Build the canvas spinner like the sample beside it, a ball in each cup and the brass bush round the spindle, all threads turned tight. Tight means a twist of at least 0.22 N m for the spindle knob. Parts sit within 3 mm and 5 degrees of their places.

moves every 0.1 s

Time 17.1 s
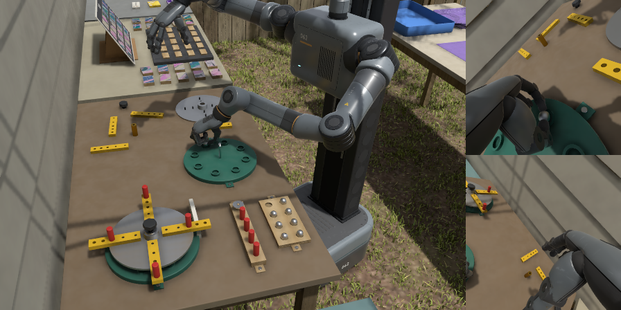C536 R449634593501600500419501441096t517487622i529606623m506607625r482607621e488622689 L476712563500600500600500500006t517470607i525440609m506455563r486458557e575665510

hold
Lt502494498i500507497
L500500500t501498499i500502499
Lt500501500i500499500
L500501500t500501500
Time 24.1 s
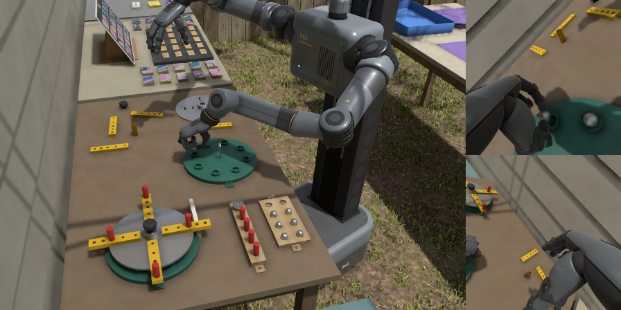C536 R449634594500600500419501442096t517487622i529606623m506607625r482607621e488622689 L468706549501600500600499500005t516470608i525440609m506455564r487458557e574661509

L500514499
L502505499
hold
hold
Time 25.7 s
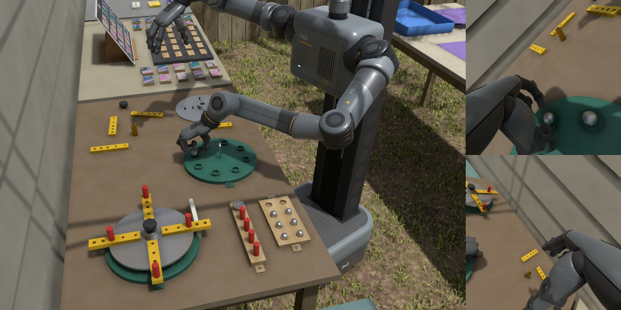C536 R449634593501600500419501442096t517487622i529606623m506607625r482607621e488622689 L468707548500600500600500501014t517475608i526433609m506456572r487460564e575661508

L520475480m500500503r500500502e520486481
L532488470r500500501
L538496465501501499500r500500501
L539499464501503499500
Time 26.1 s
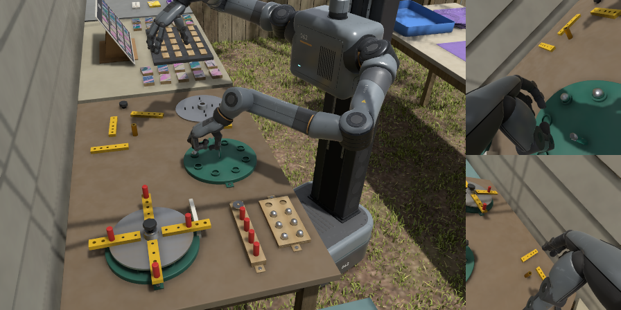C536 R449634593501600500419501441096t517487622i529606623m506607625r482607621e488622689 L480699536500600500600500500012t517473608i526434609m506456575r487460566e588657499

L538500464500504500500
L537500464500505500500
L538500464500505499500e545482488
L538500464500505499500e543478491
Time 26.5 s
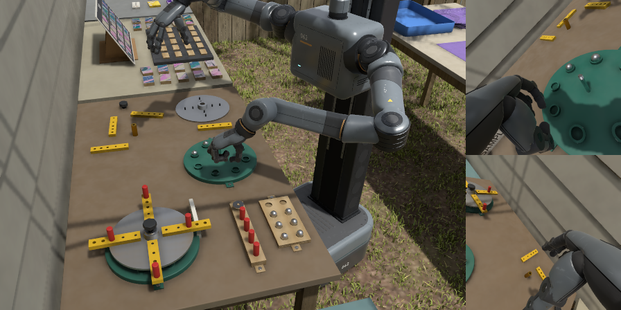C536 R449634593501600500419501441096t517487622i529606623m506607625r482607621e488622689 L494699522500600500600500494012t517473608i526434609m506456575r487460567e608652493

L538499464500506500500
L538500464501507500500
L538500464501506499500
L537499464500505499500
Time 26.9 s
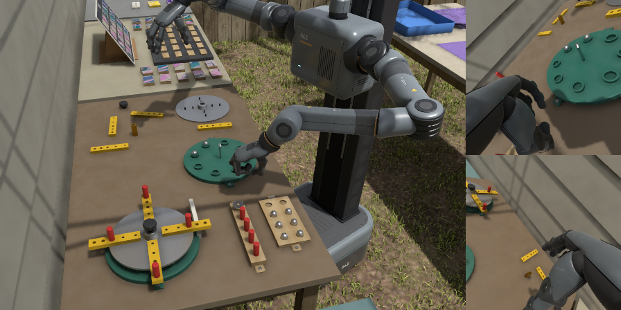C536 R449634593501600500419501441096t517487622i529606623m506607625r482607621e488622689 L513699504500600500599500484012t517473608i526434609m506456575r487460567e626642491

L537499465500505500500
L538500465500505500500
L538501465500505499500
L536504465500504499500
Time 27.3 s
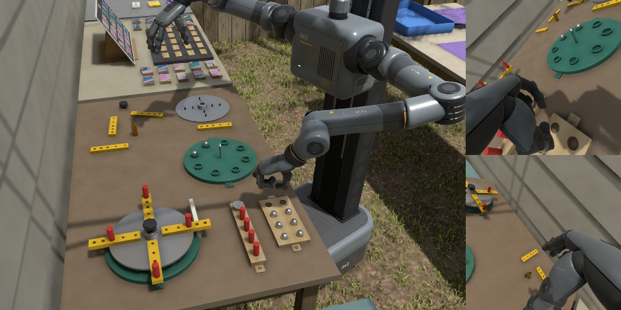C536 R449634593501600500419501441096t517487622i529606623m506607625r482607621e488622689 L530699488500600500597500477012t517473608i526434609m506456575r487460567e639632494

L529518472
L520532481
L510533491
L503525497e497509497
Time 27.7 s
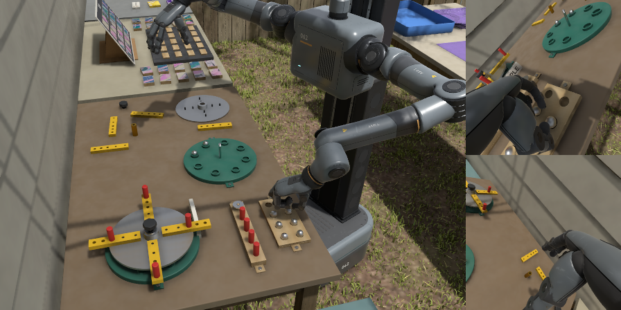C536 R449634593501600500419501441096t517487622i529606623m506607625r482607621e488622689 L539710479500600500597500475012t517473608i526434609m506456575r487460567e642633495

L501513500e497503499
L500504501
hold
hold
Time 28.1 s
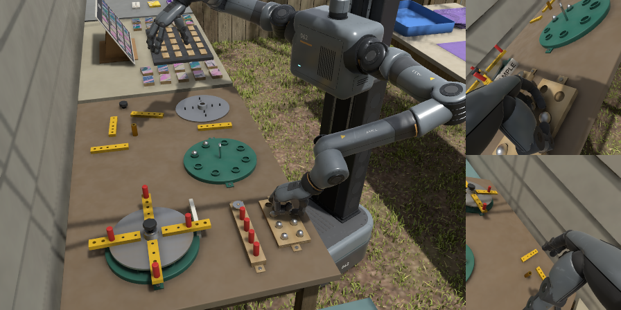C536 R449634594501600500419501442096t517487622i529606623m506607625r482607621e488622689 L539714479500600500597500475012t517473608i526434609m506456575r487460567e641634495

L500501500t500498500i500503500
L500502499t500496500i499505500
Lt500496500i499505500
Lt500497500i499505500
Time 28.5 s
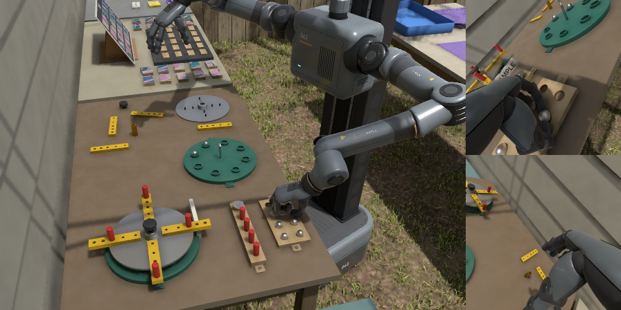C536 R449634593501600500419501442096t517487622i529606623m506607625r482607621e488622689 L539714478500600500597500475007t517470608i525438609m506456575r487460567e641634495

Lt500502500i500501500
Lt501499498i500503498m500500499r500500499
Lt501495497i500505497m500500497r500500497
Lt501492497i499507497
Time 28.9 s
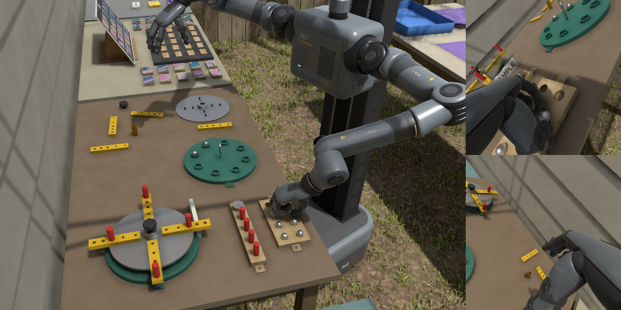C536 R449634593501600500419501441096t517487622i529606623m506607625r482607621e488622689 L539714478500600500597500475007t517471607i525439608m506456574r487460566e641634495

Lm500500497r500500497
Lt501492498i499508497m500500497r500500497
L500495500m500500497r500500497
L499490501t502491497m500500497r500500497
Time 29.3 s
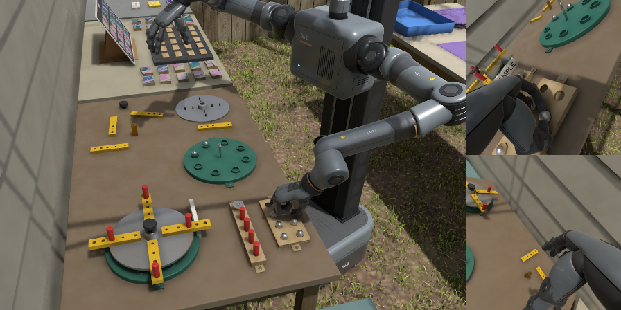C536 R449634593501600500419501441096t517487622i529606623m506607625r482607621e488622689 L539714478500600500597500475005t516470607i525440609m506456570r487460561e641634495

L493484505m500500497r500500497
L486481512500499500500
L474485520500497500500m500500497r500499498
L463492528500496500500
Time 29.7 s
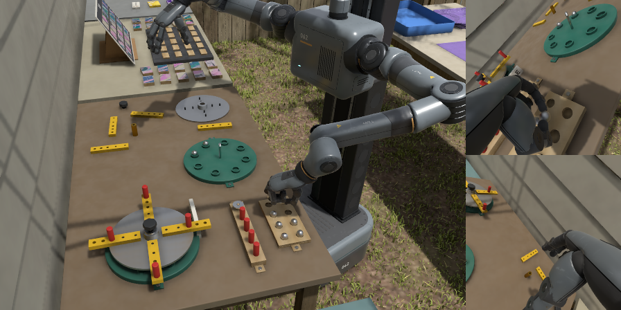C536 R449634593500600500419501441096t517487622i529606623m506607625r482607621e488622689 L533707483500600500597500477005t516469607i525440609m506456566r487460558e639633494

L459496531500496500500
L459498532500495500500t502492497m500499498r500499499
L459499532500494500500
L459500532500494501500
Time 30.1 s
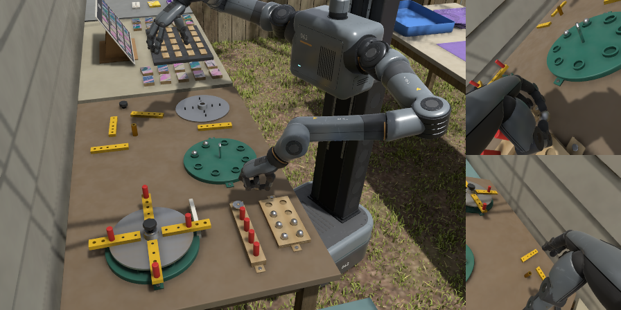C536 R449634593500600500419501442096t517487622i529606623m506607625r482607621e488622689 L515706498501600500599499484005t516469607i525440609m506455564r487458557e627643492

L459500531500494501500
L459500531500494500500e459520502
L459500532500494500500e458517504
L459500532499495501500
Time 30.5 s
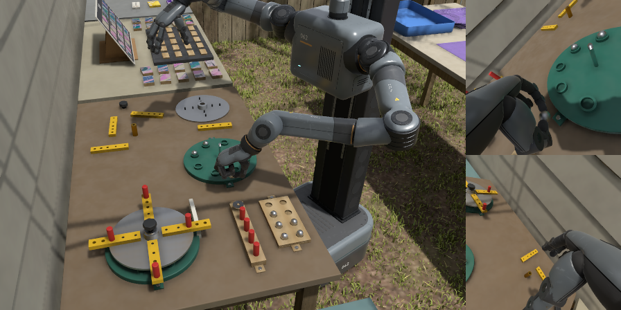C536 R449634593500600500419501442096t517487622i529606623m506607625r482607621e488622689 L497706512501600501600499493005t516469607i525440609m506455563r487458557e609653493

L459500532499495501500
L460501531500495500500
L460504531500496500500
L463508529
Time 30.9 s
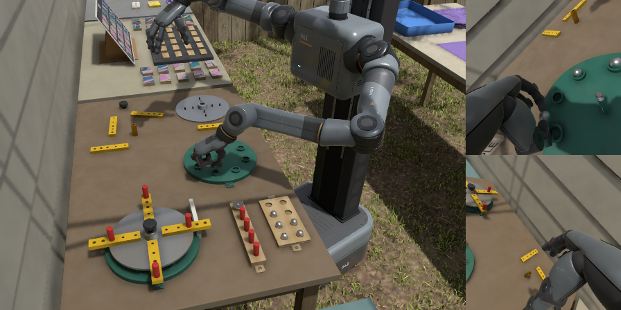C536 R449634593500600500419501442096t517487622i529606623m506607625r482607621e488622689 L479707526501600500600499500005t516469607i525440609m506455563r487458557e589659499

L475512520500499501500
L487514510
L496510503
hold
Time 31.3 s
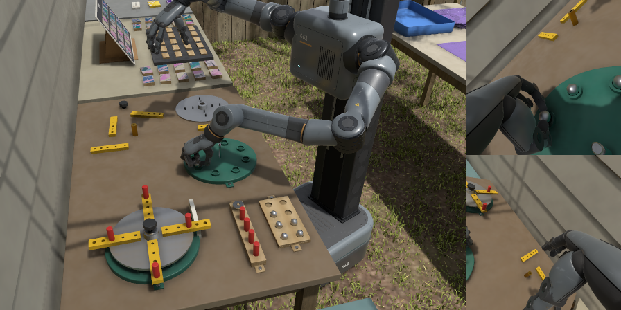C536 R449634593501600500419501441096t517487622i529606623m506607625r482607621e488622689 L471711532500600500600500501005t516469607i525440609m506455563r487458557e582662504

hold
hold
L500501500t502494498i499507497r500499500
Lt501498499i500502499
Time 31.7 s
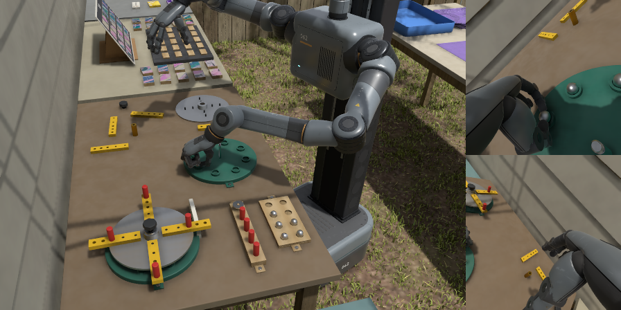C536 R449634593501600500419501441096t517487622i529606623m506607625r482607621e488622689 L471712532500600500600500501006t516470608i525440609m506455563r486458557e582662504

Lt500501500i500499500r500501500
Lt500501500i500498500r500501500
Lt500502500i500498500
Lt500503500i500497500
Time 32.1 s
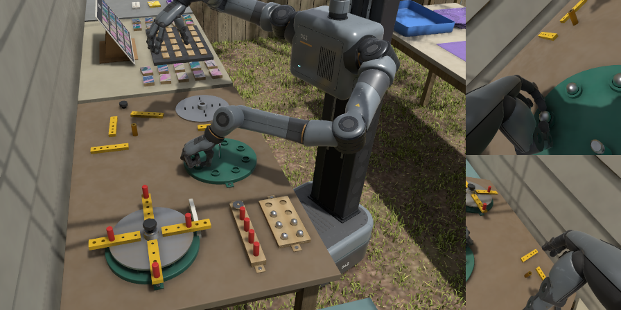C536 R449634593501600500419501441096t517487622i529606623m506607625r482607621e488622689 L471712532500600500600500501009t516472608i525438609m506455563r487458557e582663504

Lt500504500i500496500
L500499500i500496500
L500495500
L501490499t501500500i500498500m500501503r500500502
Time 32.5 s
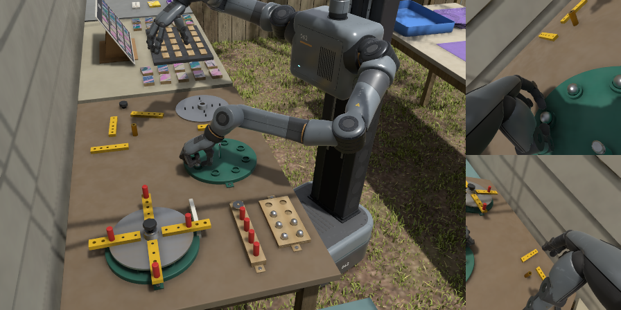C536 R449634593501600500419501441096t517487622i529606623m506607625r482607621e488622689 L471711532500600500600500501014t516475608i526434609m506455563r487458557e582662504

L507482493t501499500i500499500m500500506r500501505
L515476486500499500500m500500506r500502506e515486487
L525481476500497500500m500500506r500501506e526486483
L533489469500496500500t500499500m500501505r500500505
